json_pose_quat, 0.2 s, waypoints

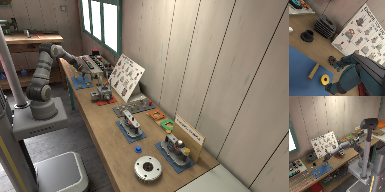R 426 350 63, 0 0 -100, 96 -27 0, 44, tips 12 11 105, 20 67 105, 5 68 105. Base. Camera 106 -1024 726, 49 71 -51, 85 -52 8
{"arm": {"position": [0.426, 0.350, 0.063], "rotation": [0.001, -0.796, -0.605, -0.001], "gripper": 0.044, "thumb": [0.012, 0.011, 0.105], "index": [0.020, 0.067, 0.105], "middle": [0.005, 0.068, 0.105]}, "base": [0.000, 0.000, 0.000]}

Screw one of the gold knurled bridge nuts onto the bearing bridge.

{"arm": {"position": [0.424, 0.351, 0.031], "rotation": [0.003, -0.796, -0.605, -0.001], "gripper": 0.037, "thumb": [0.013, 0.017, 0.104], "index": [0.020, 0.065, 0.105], "middle": [0.005, 0.065, 0.105]}, "base": [0.001, 0.000, 0.001]}
